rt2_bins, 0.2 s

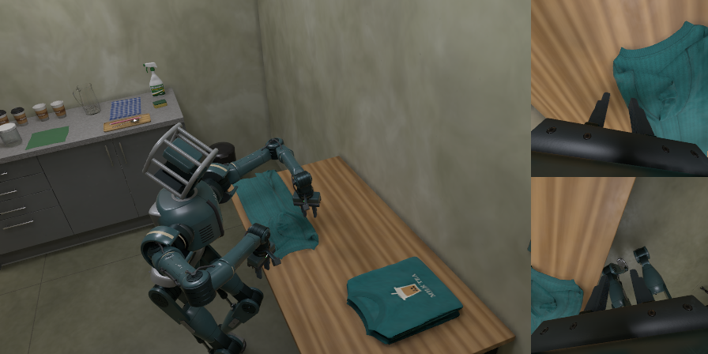R 359 -91 953, -7 8 -99, -30 -95 -6, 37. L 447 272 951, 7 16 -98, -100 -4 -8, 34. Base. Camera 825 -1049 2095, -33 76 -56, 94 33 -10

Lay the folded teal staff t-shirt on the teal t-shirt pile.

0 119 161 122 134 139 113 169 131 128 122 137 134 144 176 128 128 128
